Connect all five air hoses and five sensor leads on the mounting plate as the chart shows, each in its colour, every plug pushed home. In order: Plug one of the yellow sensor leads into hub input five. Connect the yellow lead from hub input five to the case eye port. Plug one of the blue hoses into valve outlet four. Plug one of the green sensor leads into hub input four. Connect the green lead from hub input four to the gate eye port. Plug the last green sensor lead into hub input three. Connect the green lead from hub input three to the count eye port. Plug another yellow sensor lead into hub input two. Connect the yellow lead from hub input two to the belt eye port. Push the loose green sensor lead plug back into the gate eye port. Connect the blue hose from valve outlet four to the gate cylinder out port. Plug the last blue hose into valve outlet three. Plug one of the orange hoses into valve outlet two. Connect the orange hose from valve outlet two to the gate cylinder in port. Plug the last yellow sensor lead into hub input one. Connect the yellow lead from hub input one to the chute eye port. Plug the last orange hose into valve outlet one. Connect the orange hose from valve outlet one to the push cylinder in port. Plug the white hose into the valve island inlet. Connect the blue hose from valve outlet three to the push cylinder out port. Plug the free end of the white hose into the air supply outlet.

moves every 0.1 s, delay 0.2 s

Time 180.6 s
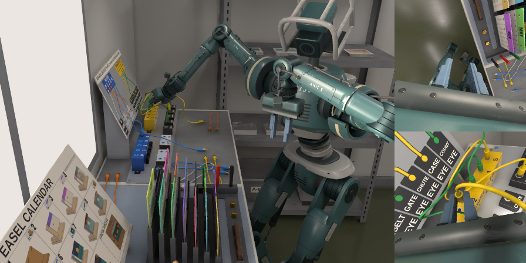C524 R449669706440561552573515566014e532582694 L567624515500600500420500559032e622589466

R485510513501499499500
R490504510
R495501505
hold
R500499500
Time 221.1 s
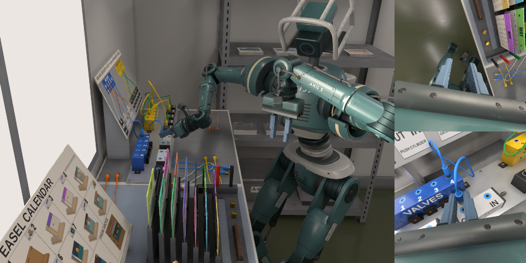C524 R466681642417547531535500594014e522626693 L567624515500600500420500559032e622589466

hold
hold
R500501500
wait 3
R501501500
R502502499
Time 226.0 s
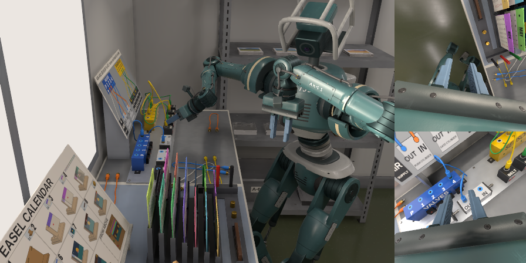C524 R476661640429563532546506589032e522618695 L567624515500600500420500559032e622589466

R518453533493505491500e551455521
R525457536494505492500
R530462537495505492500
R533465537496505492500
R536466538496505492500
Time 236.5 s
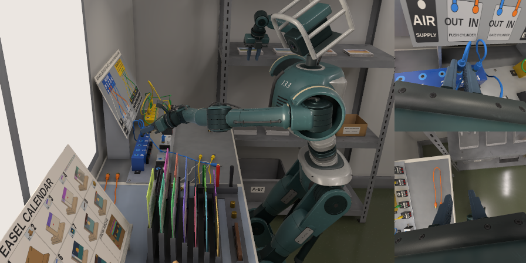C524 R572616724495594534599500515032e647586709 L447672632417547530534500594014e524622550

L493502502
hold
hold
hold
hold
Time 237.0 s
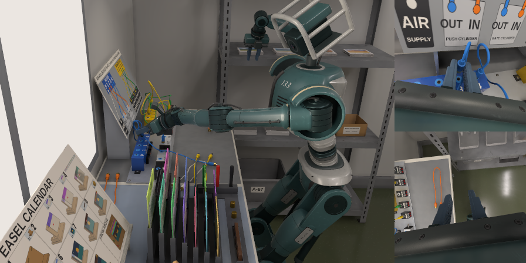C524 R572616725495594534599500515032e647586709 L443674634417547530534500594014e526625556

hold
L500501499
hold
L500500499
hold
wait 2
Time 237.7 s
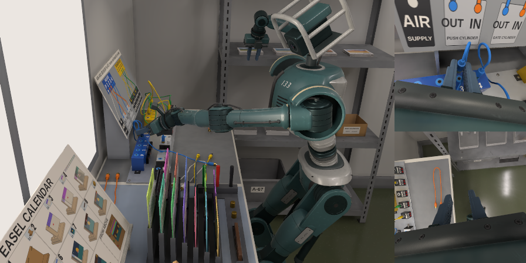C524 R572616724495594534599500515032e647586709 L443674634417547530534500594014e526626555

L501502501499500499500
L503503502499500497500
L504503503499500496500
L503503502498500496500
L502504502498500496500
L502503502499500497500
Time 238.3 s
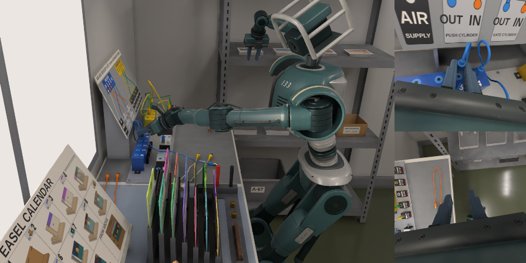C524 R572616725495594534599500515032e647586709 L444675635419550529534500594014e526625556

L502504501
L500505500
L500506500
L500505500
L500505499
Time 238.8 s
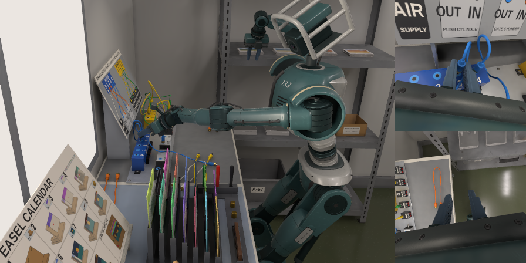C524 R572616724495594534599500515032e647586709 L445677635421554528534500594014e526626558

L500505499
L501506499
L501507499
L501509499
L501509499
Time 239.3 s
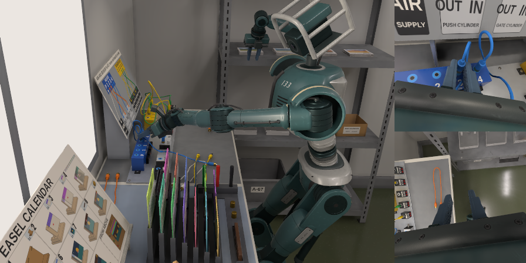C524 R572616725495594534599500515032e647586709 L445679635420553529534500594014e527627558

L501511499
L502512498
L502514498
L502515498
L502514498
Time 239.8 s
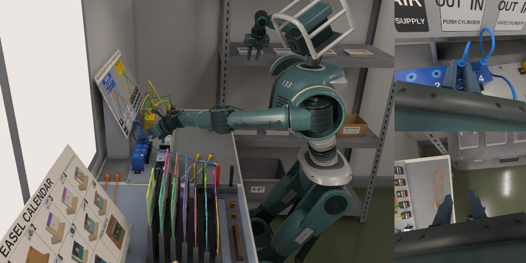C524 R572616724495594534599500515032e647586709 L445681635420552529534500594014e527628559

L502516498
hold
hold
R495504498495501500500 L501508499
R490509495490502501500 L501502499
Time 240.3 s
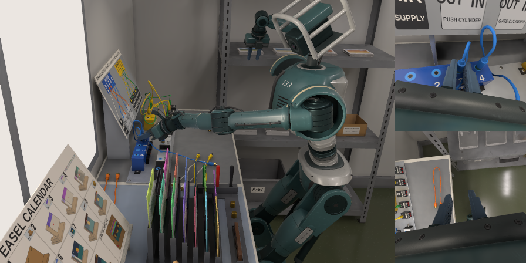C524 R573616724494594534599501515032e647586709 L445681635419551529534500594014e527629559

R479520490486502501500 L501500500
R470531485484503501500 L501500500499500498513
R464539483485503501500
R460543481486503500500 L501499500
R459544481486503500500 L500499500
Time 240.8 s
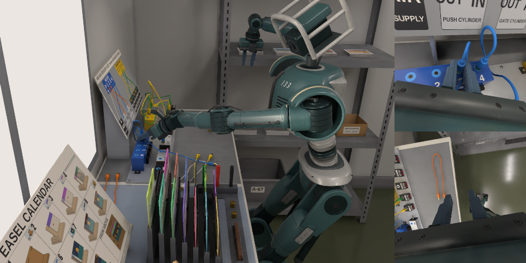C524 R564625720494599516599504510032e640588714 L444682635421554528534500594015e527628559

R460545482486503501500 L500499499
R462546483486503501500 L505494498
R463547483486502500500 L512488495
R463548483487502500500 L521479490501498495500
R464549484487502500500 L528472484502496490500e490471471
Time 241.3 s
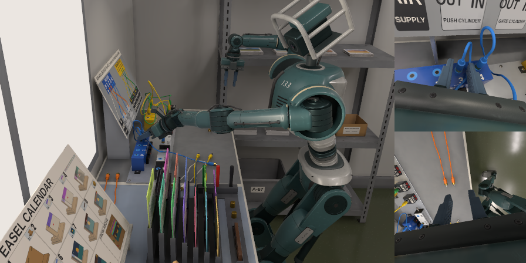C524 R543649710495599489600506503032e621596725 L446680635421554528534500594027e526627557

R466548484486503500500 L534468476502495487500
R469548485484503500500 L538468468502494486505
R476542487481504499500 L539469463502494487500
R484534490479504498500 L539470463501495488500
R493526495484503499500 L539470462501495488500
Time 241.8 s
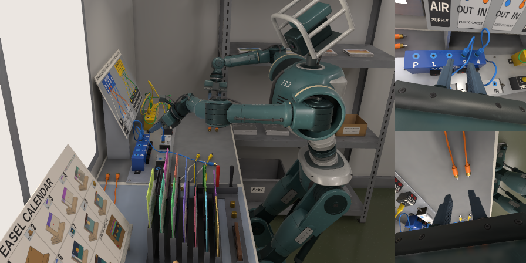C524 R525675701496593463600504497032e601611729 L461665624429566525527492596028e522613539

R498520499491502500500 L539470462501495489500
R500511500 L540471460501494489500
L540472460500494489500
L540474460500494488500
L541476459500494488500
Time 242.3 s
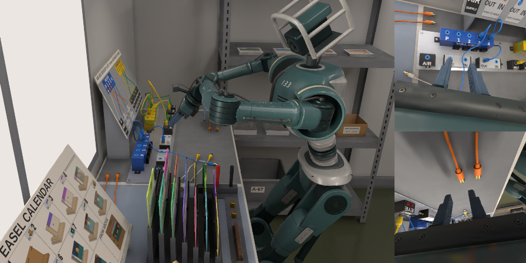C524 R520688698495581441600500492032e594619728 L482649603442579521516486598032e526602516

L542477458500494488500e520484465
L542479459499494488500
L543480458499493488500
L544481457499492487500
L544482457499491486500
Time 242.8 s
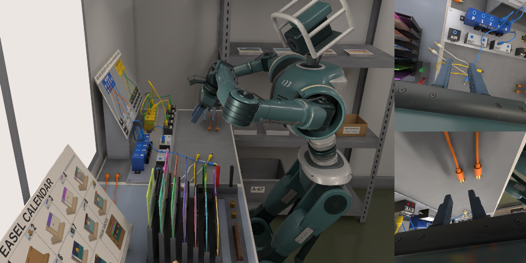C524 R520688698495581442600500492032e594619728 L504636581457589515502484599032e536594497

L543483459498490484500
L536487466497488481500
L528490475495487479500e509493494
L516494487495489482500e501493501
L507498496496492487500
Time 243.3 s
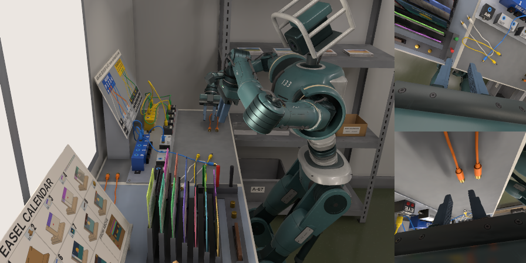C524 R520688698495581442600500492032e594619728 L527627558481598507481489598032e549591482

L502500499498495493500
hold
hold
hold
R501503500500499500497
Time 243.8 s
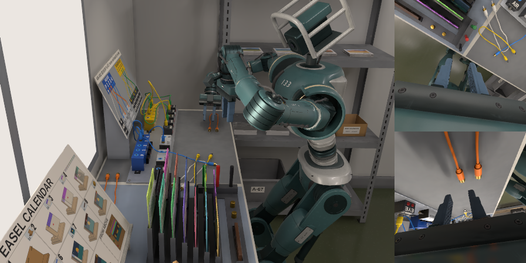C524 R520688698495581442600500492032e594619728 L531625555500600500467500595032e548589483

R503507501500498500500
R504513501500498500500
R503517501500498500500
R502519501
R501519501
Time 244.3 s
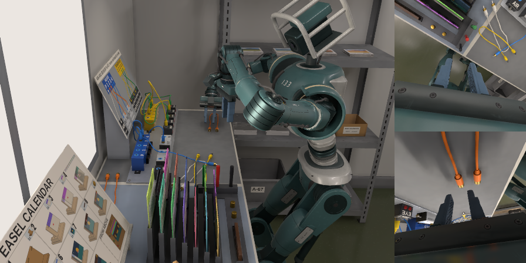C524 R522692698497581441600500494029e594620728 L531625555500600500467500595032e548589483

R501516500
R500510500500500500478
R501505500
hold
R501500500
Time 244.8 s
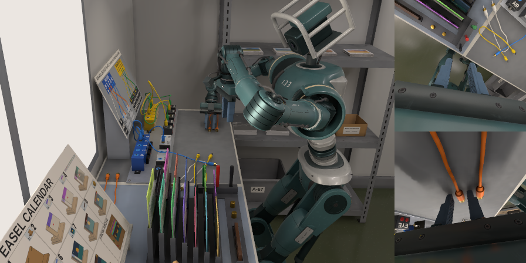C524 R522700698497581441600500495022e592623727 L531625555500600500467500595032e548589483

hold
hold
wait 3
R500491500
R500480500
R500466500501499502500 L500500500
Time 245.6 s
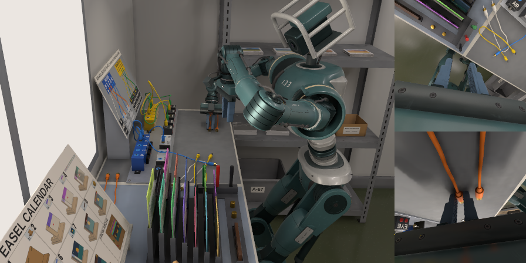C524 R522700698497581441600500495013e592623727 L531625555500600500467500595032e548589483

R498457499501497506500
R491456493504492514500
R484461485507487521500
R477463476509486523500
R473463471509487522500
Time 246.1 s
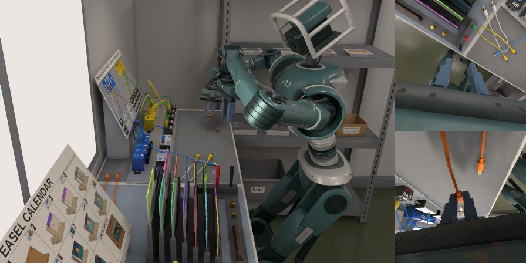C524 R520680696489583445599515504013e597615728 L531625555500600500467500595032e548589483

R470463466509489519500
R469465464509490517500
R468467463509490517500
R467469463510490516500e467514494
R466473461511490516500
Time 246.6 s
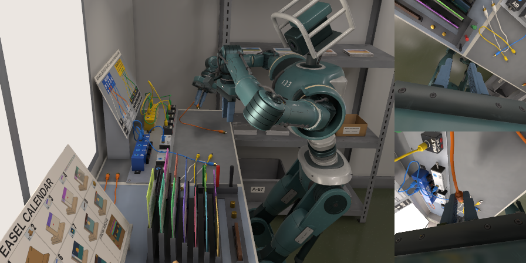C524 R504661679470584455583547531013e594616728 L531625555500600500467500595032e548589483

R465478459512489516500
R465485458513489516500
R464491458515489516500
R463499458516489516500
R464507458516490515500
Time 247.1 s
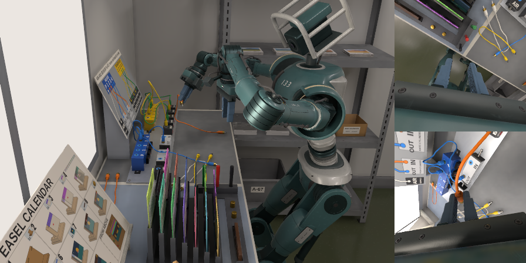C524 R486649657453581465557558558013e572625721 L531625555500600500467500595032e548589483

R465514459516490514500
R465519461517490514500
R466523462518491514500
R468526464520491513500
R470527467522490513500
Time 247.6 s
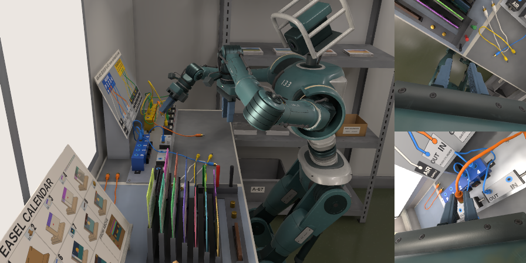C524 R466655635437574479528548583013e549631705 L531625555500600500467500595032e548589483

R473528473524490513500
R479529483527490513500
R484529492527491512500
R482525498517494507500
R479520501
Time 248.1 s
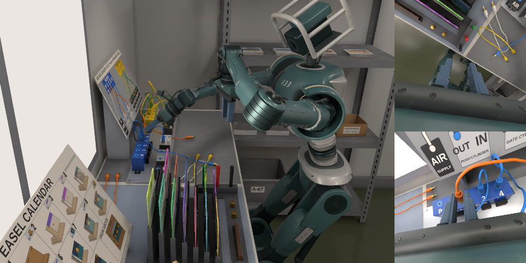C524 R451668620422562496503510600013e537635686 L531625555500600500467500595032e548589483

R481512502
R487506502
R493501501
R498500501
hold
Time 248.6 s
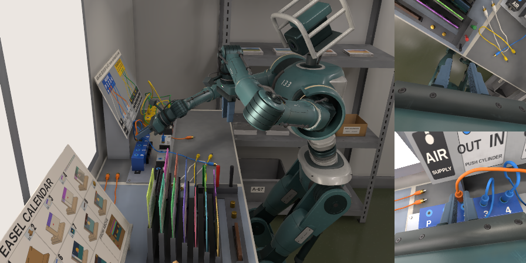C524 R442675620419559499499500600013e534637679 L531625555500600500467500595032e548589483

hold
hold
hold
hold
hold
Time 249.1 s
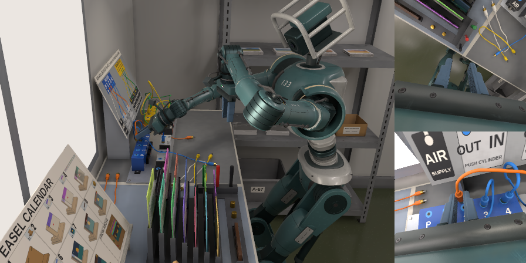C524 R442675620419559499499500600013e534637679 L531625555500600500467500595032e548589483

hold
hold
hold
hold
hold
hold
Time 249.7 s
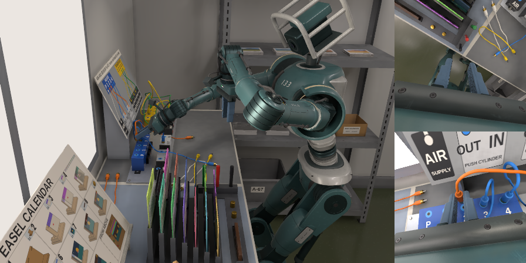C524 R442675620420559499499500600013e534637679 L531625555500600500467500595032e548589483

hold
hold
R501501500
R502502500
R504503500
R504503500
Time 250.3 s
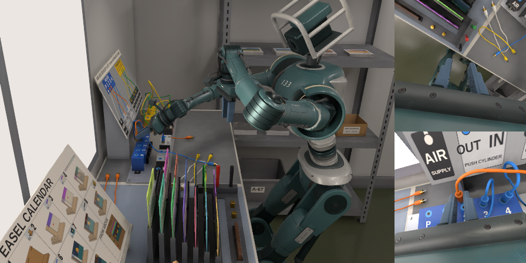C524 R442676620419559499499500600013e534637679 L531625555500600500467500595032e548589483

R503503500
R503503501
R502503501
R501504500
R500505499
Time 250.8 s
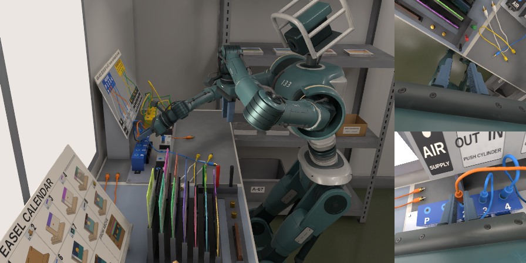C524 R444677621419559499499500600013e535638680 L531625555500600500467500595032e548589483

R500505500
R500505500
R500507500
R500508500
R500509500
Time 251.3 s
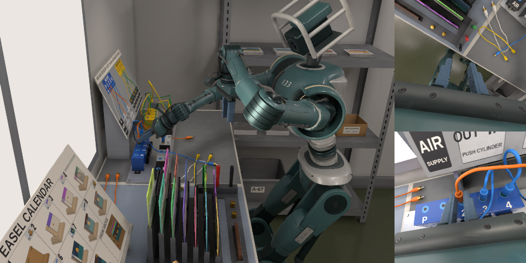C524 R444679621419559499499500600013e535639680 L531625555500600500467500595032e548589483

R500509500
R500511500
R501512500
R501514500
R501516500
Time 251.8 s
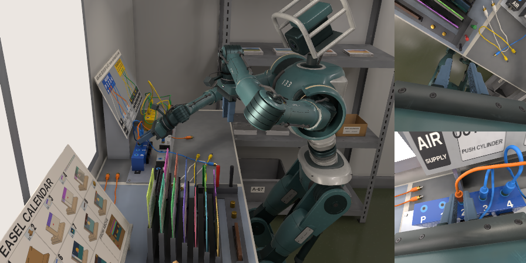C524 R444680621418558499499500600013e536640679 L531625555499600500468500595032e548589483

R501514499
R501516500
R501518500
R501519500
hold
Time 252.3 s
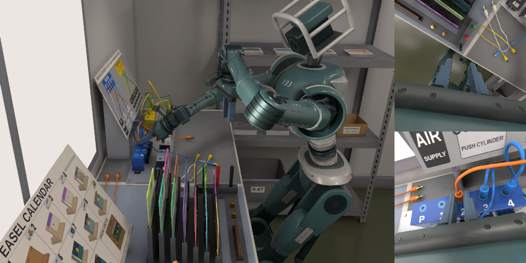C524 R444681621418557499499500600013e536641679 L532625555499600500467500595032e548589483

hold
R501510500
R501502500
R501501500
R501500500500500498513
hold
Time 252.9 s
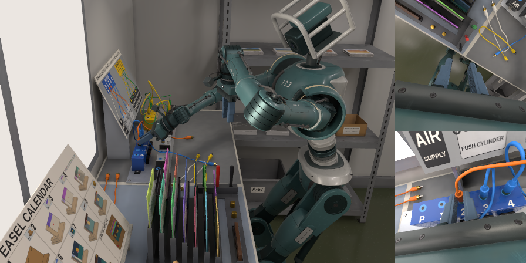C524 R444681621418558499499500600013e536641679 L531625555500600500467500595032e548589483

hold
hold
hold
hold
R501498500
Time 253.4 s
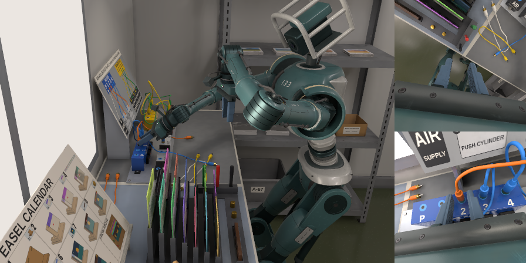C524 R445681621419559499499500600026e536640679 L531625555500600500467500595032e548589483

R506494500
R513488500
R524477500
R534468500499501499500
R539464502494504496500
R540463505489506493506
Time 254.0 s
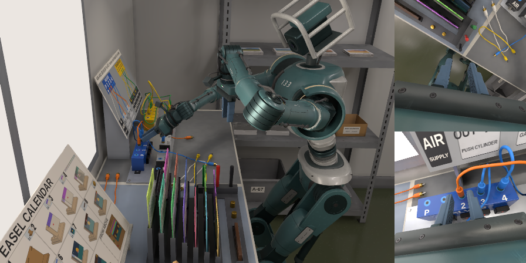C524 R451676621419559499499500600026e537639683 L531625555500600500468500595032e548589483

R541463512485508491500
R540464520484509490500
R539465526486510490500
R539465529487509491500
R538466530488509491500
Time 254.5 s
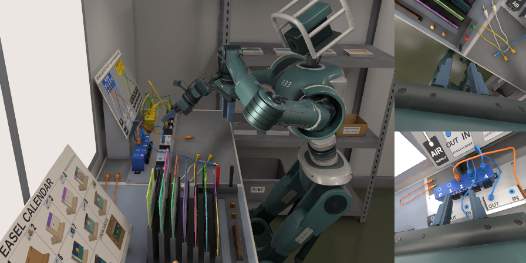C524 R473656626427568495512520597032e542632696 L531625555500600500467500595032e548589483

R538466531489509491500e524479528
R539466531489509491500
R541467532489509491500
R543470531489509490500
R545473530489510490500
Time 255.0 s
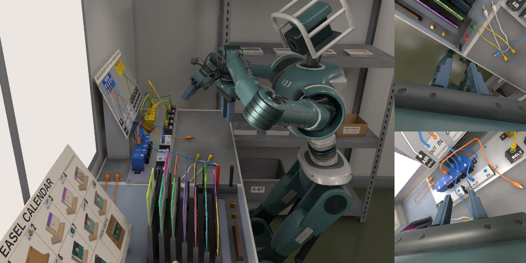C524 R494637643438578491532536587032e555623712 L531625555500600500467500595032e548589483

R548476528489511489500
R551478527489512489500
R552482526490512488500
R555486524490512488500
R557490521490513488500
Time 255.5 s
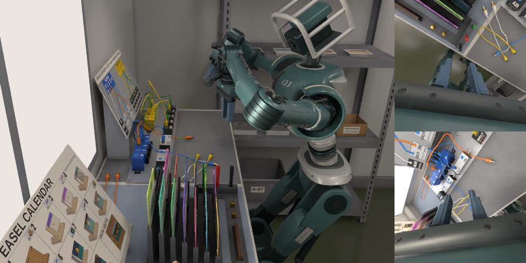C524 R519624659450585486556544570032e576614724 L531625555500600500467500595032e548589483

R558493519490514487500
R557495519491515486500e569488497
R556496518491516484500e564494492
R552497515490519482500
R544497512490521480500
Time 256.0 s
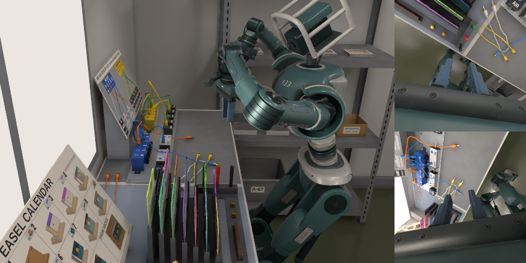C524 R549619670466592481580539545032e611607728 L531625555500600500467500595032e548589483

R529498508491522479500
R514499503493521480500
R505500501495516484500
R502500500497511489500
R501500500499506494500
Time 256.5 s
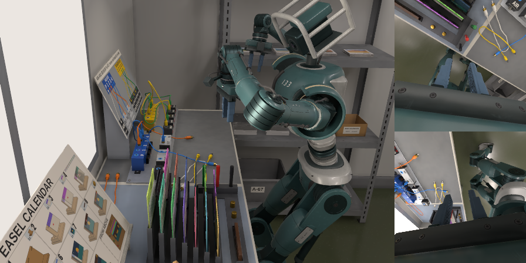C524 R569617676491596475599510505032e628603724 L531625555500600500467500595032e548589483

R500500500
hold
hold
B500499498
B501494492
B503488484
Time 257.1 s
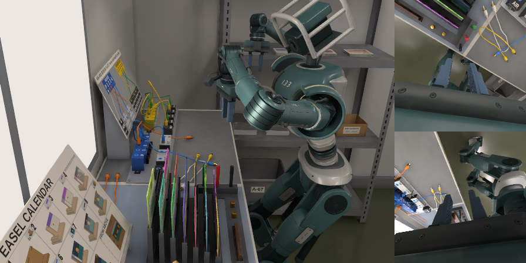C524 R569617676499596473600500495032e626602724 L531625555500600500467500595032e548589483

B504482475
B505476467
B505472461
B506469456
B506466452
